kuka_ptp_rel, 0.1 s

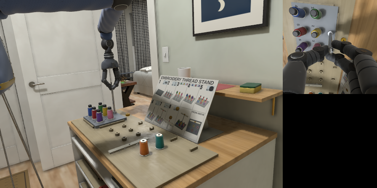R joints 93 12 -100 101 -80 1 169, 684 96 217, 0 0 -100, 99 16 0, 0, tips 0 -11 176, 15 12 178, -15 0 173. Torso joints 823. Camera 344 -1099 422, 40 89 -21, 90 -42 -8

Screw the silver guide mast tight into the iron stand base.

PTP_REL {A1 0.45, A2 -0.11, A3 -0.55, A4 0.07, A5 0.54, A6 0.34, A7 0.15}
SET_thumb({thumb_x 0.0, thumb_y -10.1, thumb_z 6.0})
SET_index({index_x 0.0, index_y 8.2, index_z 4.1})
SET_middle({middle_x 0.0, middle_y 3.2, middle_z 2.4})
